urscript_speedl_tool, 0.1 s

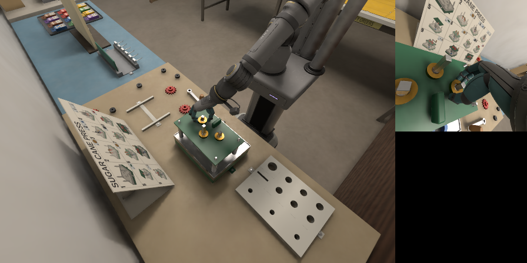R 13 544 413, 0 100 0, -100 0 1, 34, tips 13 14 104, 19 60 105, 3 60 105. Base. Camera 718, 0 83 55, 100 1 0

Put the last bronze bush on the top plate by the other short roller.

speedl(in_tool([-0.002, -0.002, -0.034, 0.00, 0.00, 0.00]), a=5)
rq_move(127)
set_thumb([-0.001, 0.023, 0.000])
set_index([0.000, 0.000, 0.000])
set_middle([0.000, 0.000, 0.000])
set_base([0.000, 0.000, 0.00])
